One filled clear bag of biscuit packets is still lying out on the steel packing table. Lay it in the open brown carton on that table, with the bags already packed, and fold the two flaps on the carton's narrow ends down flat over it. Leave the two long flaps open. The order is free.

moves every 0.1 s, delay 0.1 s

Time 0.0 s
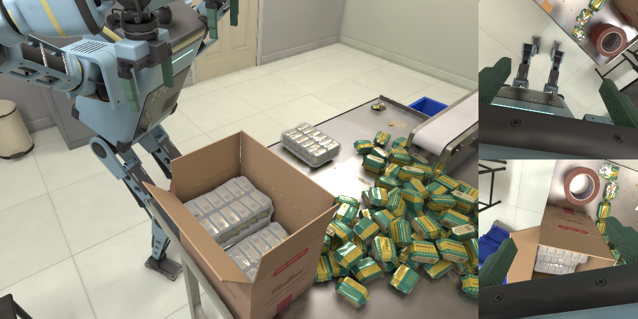C539 R451584412501600500541499591110e377549400 L486570477500600499459499409110e503543547

hold
R500502500500501499500 L503500502
R499505499501502497500 L508501505
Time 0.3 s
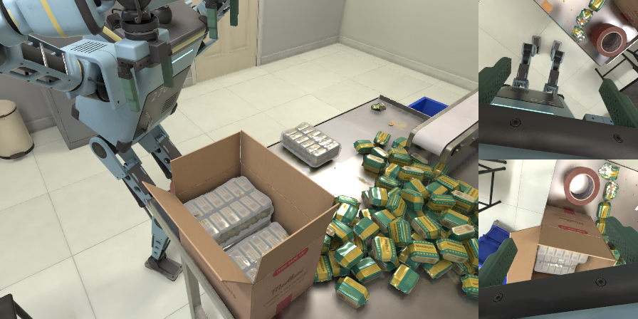C539 R451584412501600500541499591110e377549400 L486570477500600499459499409110e503543547

R498511499502503493500 L516502509499500499500
R498518498502505489500 L524503514499500498500
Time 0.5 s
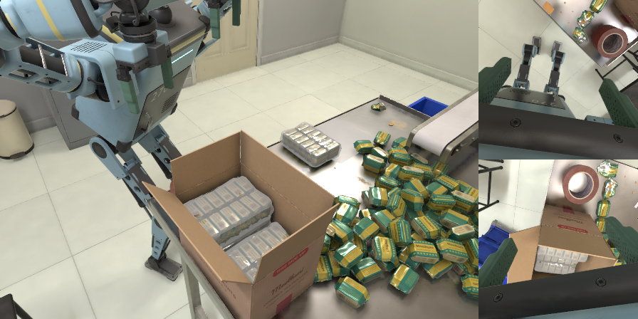C539 R450586412504600501542497591110e376551399 L488571478500600499459499409110e504543548

R497522497503507485500 L531504519499500497500
R496525497504509483500 L537505523499500497500
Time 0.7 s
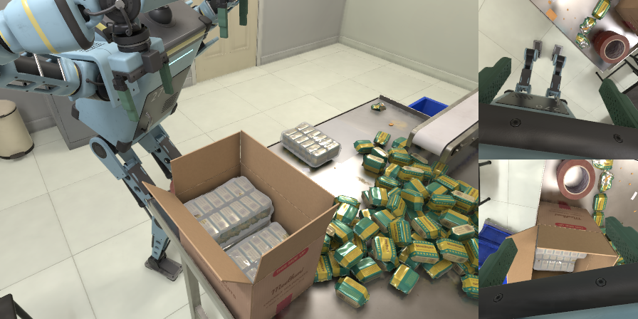C539 R450590411514599503546491588110e372557396 L494571482502600498459499409110e507544552

R497525497504508483500 L534505523499500497500e514506527
R499521498503506487500 L526504521e510504524
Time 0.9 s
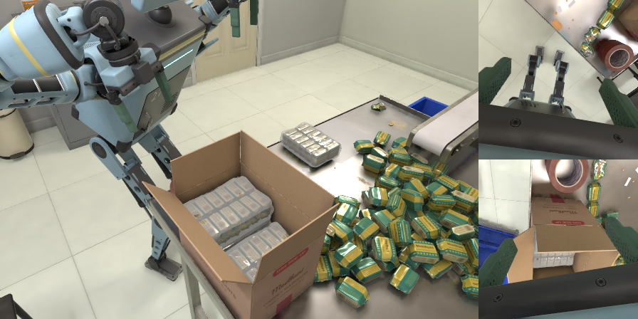C539 R449596410527596505550482585110e367571391 L502572487504600497459499409110e511546558

R501516500503505489500 L520503519500500498500
R502515500503505490500 L520503520
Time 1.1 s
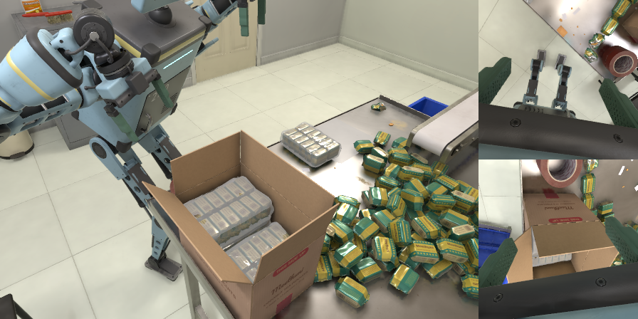C539 R449600410536593506551475582110e367588386 L507573491506600497459499409110e513547563

R507517501506506488500e525570495 L523504527499500499500
R515519503510506488500e513557503 L525504535499500498500
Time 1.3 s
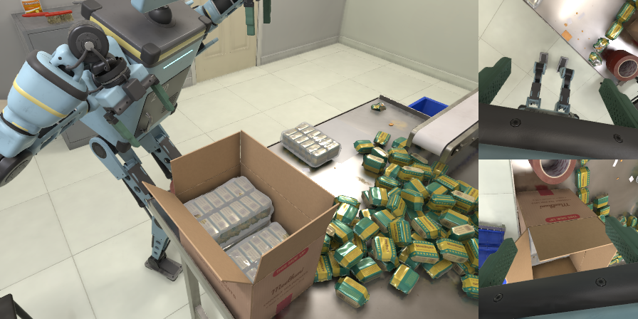C539 R449603410545589507552468579110e374604383 L512574496507600496459500409110e515548568

R524517506512504490500e505533505 L525504541499500498500
R531512508511503493500 L524504543499500498500
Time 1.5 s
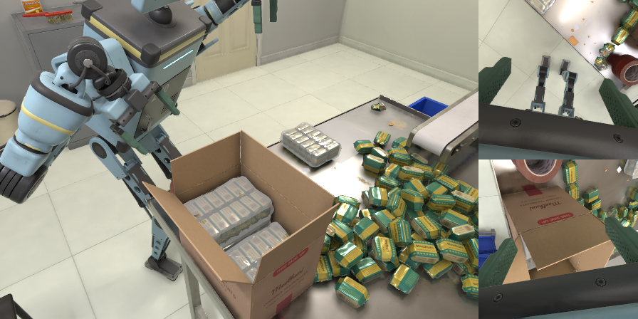C539 R453607411553584513552456574110e377617383 L517575504508600495459499409110e517551576

R531507508507503498500 L525505543499500498500e504511541
R525503506501503502500 L524505541500500498500
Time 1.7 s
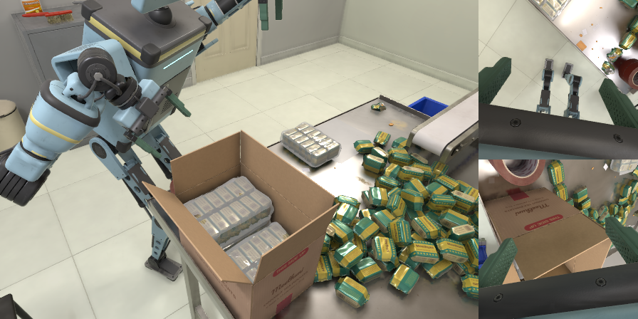C539 R460610413556581518551449569110e377620384 L522576514510599494459499409110e519554585

R515501502497503505500 L519504533
R506500498495504505500e473415511 L512503523500500499500
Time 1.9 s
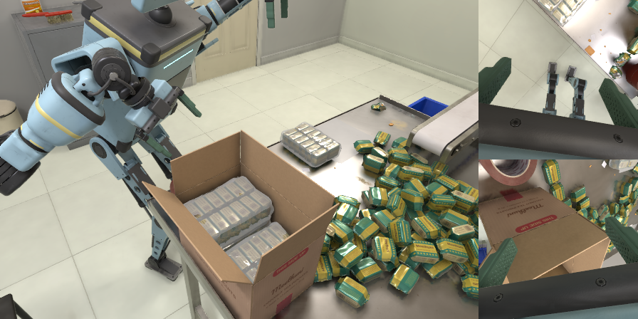C539 R465610414554582516554451568110e375610383 L527577523511599494459499409110e519556594

R503499496494504505500e481422516 L510501518
R503500498494503505500e496442514 L510501517
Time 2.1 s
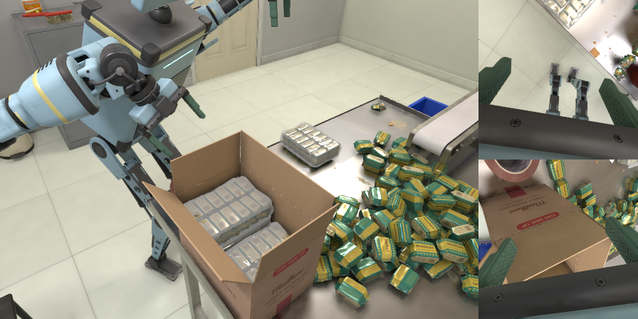C539 R466610413552585511558456568110e369592385 L530577527512599494459499409110e519558598

R504500498493503506500e506453512 L512502518500500499500
R505499497489505509500e516446515 L514503523
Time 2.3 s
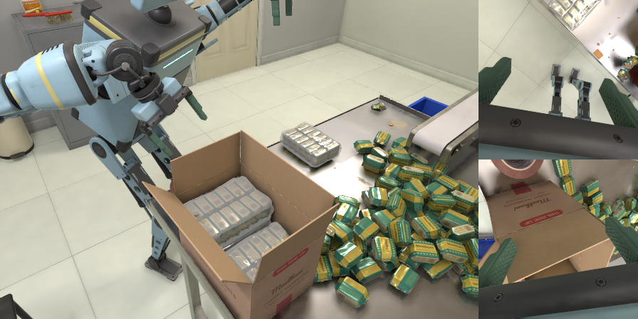C539 R467610413548587506562461569110e368579388 L532578531512599494459499409110e519560601

R507499497486506513500e527437520 L515503526499500499500
R510503496487507514500e536440522 L513502522
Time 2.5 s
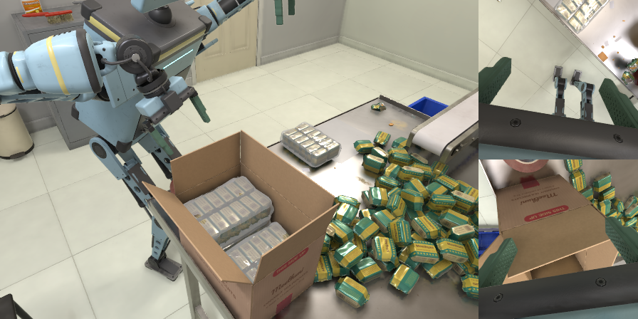C539 R468610412541591496567473569110e371567391 L535578536513599494459500409110e519561605

R513507492490507514500 L508502514
R516511486494506513500 L504501505
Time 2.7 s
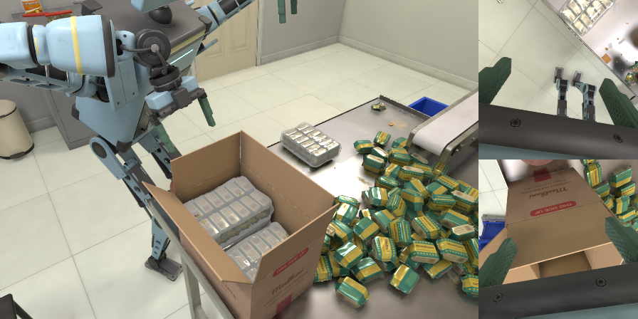C539 R471611412531594485573487567110e379554396 L538579541514599492459499409110e518564609

R519514481499505511500
R521513477503503509500
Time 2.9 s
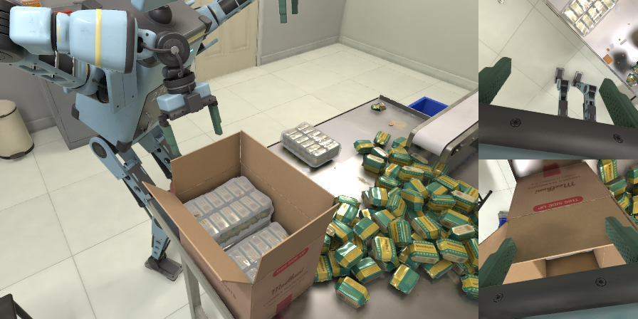C539 R475614408521596481577496564110e388546399 L538579541514599493459499409110e518564611

R521513474506501508500
R521514472507501507500
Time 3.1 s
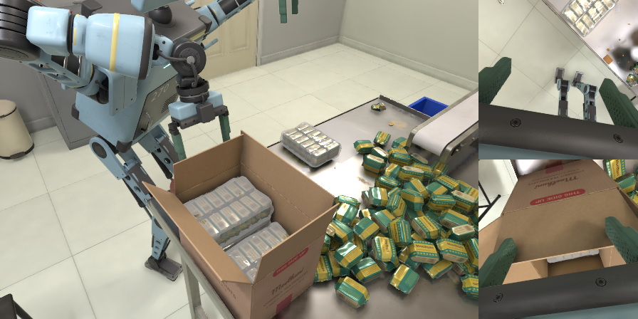C539 R480617403514598483578500563110e397545399 L538579541514599493459499409110e518564611

R519517474507500506500
R516521478507500505500 L500500500
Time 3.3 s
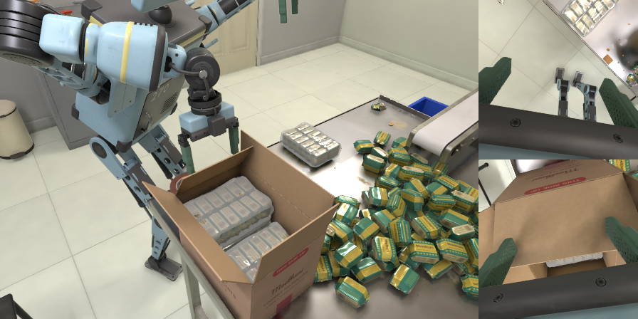C539 R484620397508599489578500562110e404547398 L538579541514599493459499409110e518564611

R513523482506500504500
R510521486505500504500
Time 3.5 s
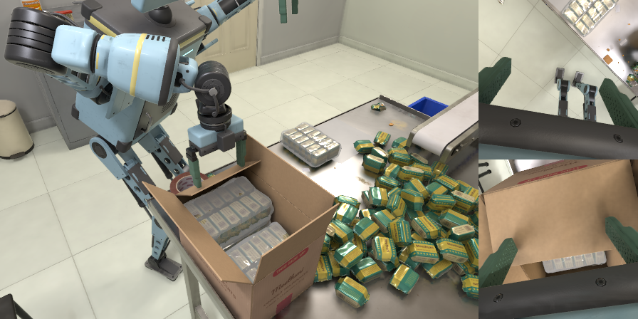C539 R488625393504600494578500562110e409551396 L538579541514599493459499409110e518564610

R507518491504500503500
R504513495
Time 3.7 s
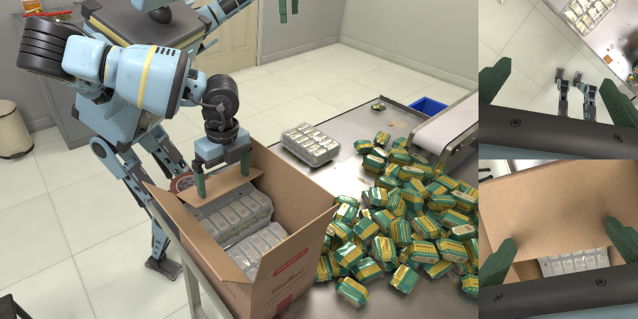C539 R490629390501600498578500562110e414554395 L538579541514599493459499409110e518564611

R502508497501500501500e503509495
hold
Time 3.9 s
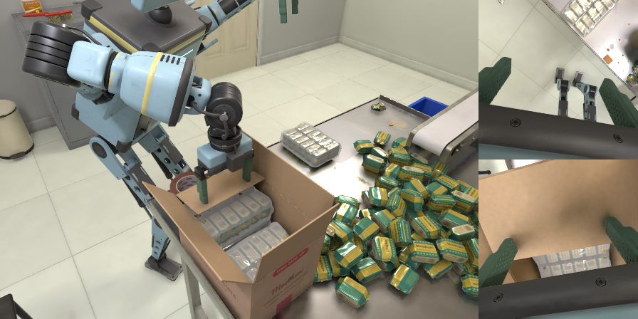C539 R491632389500600499578500563110e416556394 L538579541514599493459499409110e518564611

R500501499
hold
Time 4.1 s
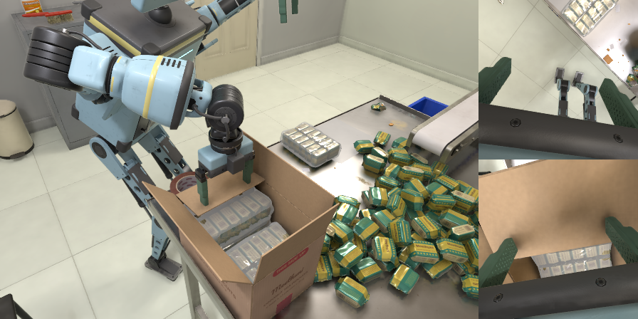C539 R491632389500600500578500563110e417557393 L538579541514599493459499409110e518564611

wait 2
R500503500
R500505500
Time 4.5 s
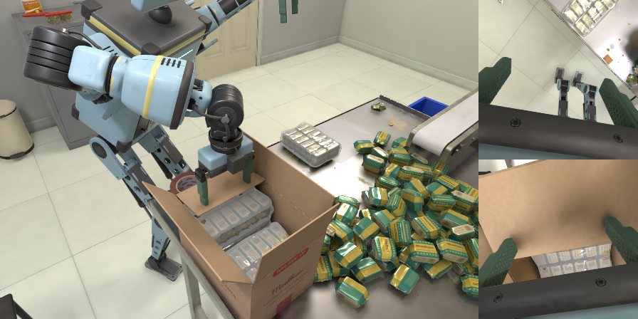C539 R491632389500600500578500563110e417557393 L538579541514599493459499409110e518564611

R500506500
R500506500
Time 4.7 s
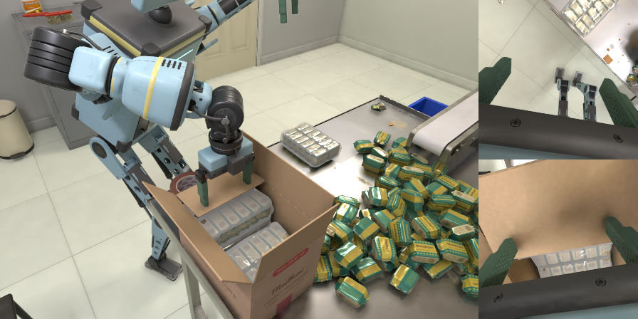C539 R491633389500600500578500563110e417558393 L538579541514599493459499409110e518564611

R500506500
R500506500
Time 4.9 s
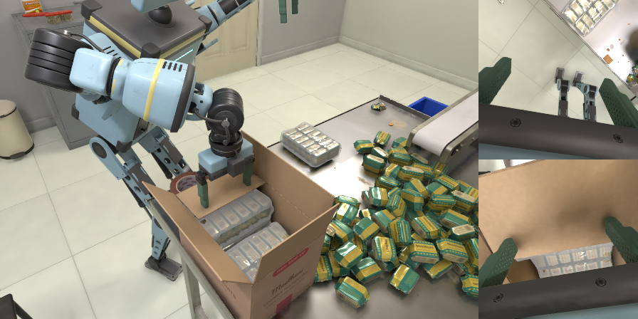C539 R491634389500600500578500562110e417558393 L538579541514599493459499409110e518564611

R500506500
R500500500
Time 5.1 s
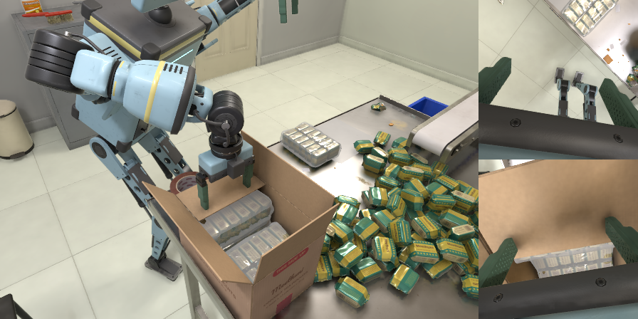C539 R491636389500600500578500562110e417558392 L538579541514599493459499409110e518564611

hold
hold
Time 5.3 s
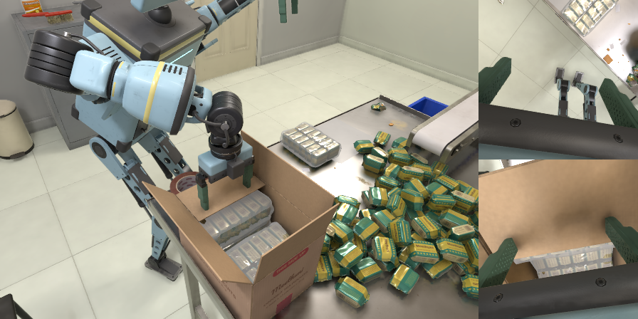C539 R491636389500600500578500562110e417559392 L538579541514599493459499409110e518564611

hold
hold
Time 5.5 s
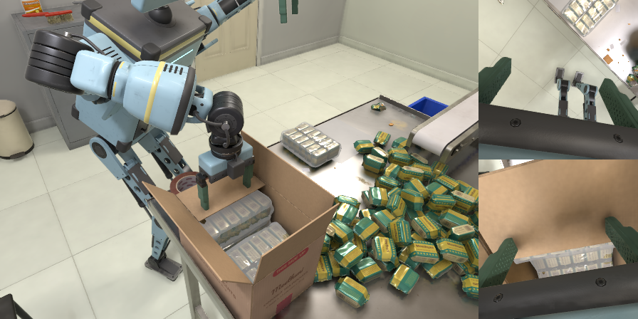C539 R491636389500600500578500562110e417558392 L538579541514599493459499409110e518564611

hold
R500499500
R500495499499500499500
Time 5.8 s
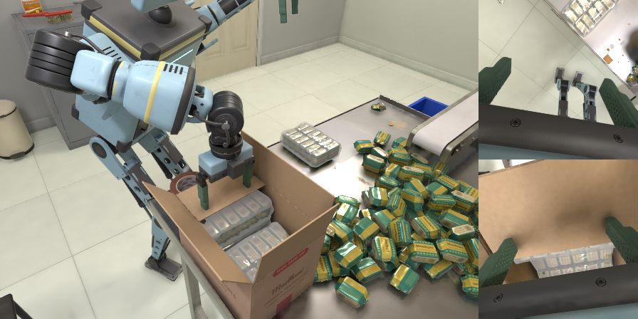C539 R491636389500600500578500562110e417558392 L538579541514599493459499409110e518564611

R501490499498501499500
R501481499496501498500
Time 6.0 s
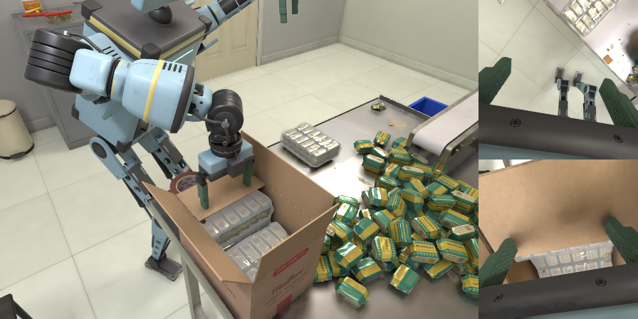C539 R491634389501600499578500562110e417558392 L538579541514599493459499409110e518564611

R501473499494501496500
R496469496492501494500
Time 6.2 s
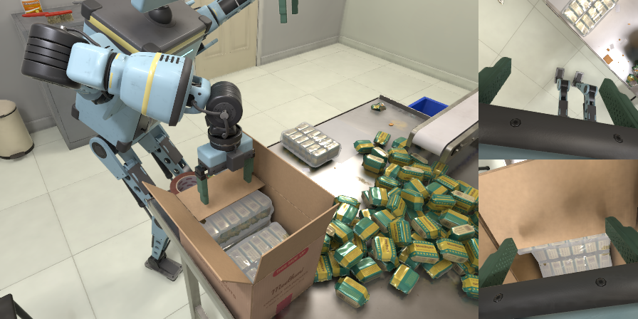C539 R491629389503600495579501562110e416556393 L538579541514599493459499409110e518564611

R490468491489501491500
R481471485487502488500
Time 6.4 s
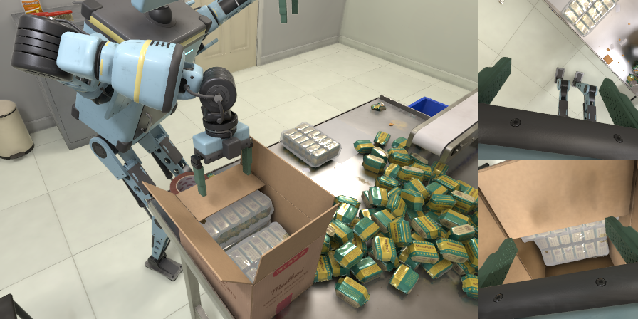C539 R490622387508599488579501561110e412553394 L538579541514599493459499409110e518564610

R474476481485501486500
R469482478484501484500
